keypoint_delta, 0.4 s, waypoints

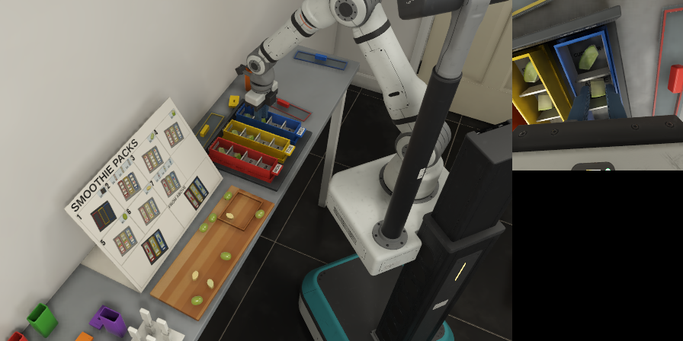R 16 1105 1192, 0 100 0, 60 0 80, 23. Base. Camera 2003, 0 75 66, 100 0 0

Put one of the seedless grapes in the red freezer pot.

R494459481492500488509501511 B500500500
